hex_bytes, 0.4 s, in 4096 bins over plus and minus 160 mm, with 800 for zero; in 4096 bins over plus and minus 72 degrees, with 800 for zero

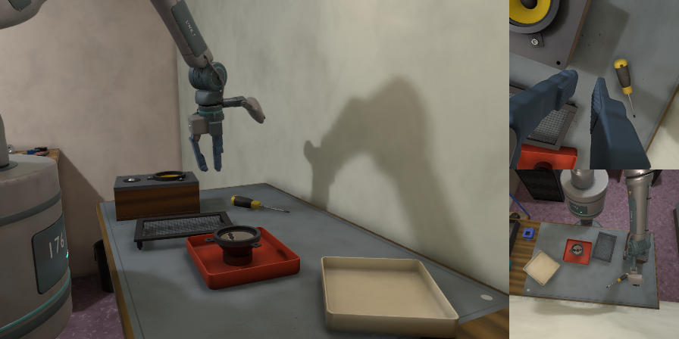R -113 206 1103, 3 99 16, 93 -9 36, 24. Base. Camera 1140, 0 19 98, 100 2 0

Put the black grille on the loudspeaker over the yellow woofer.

6524847216C988D8B8BCA800800800
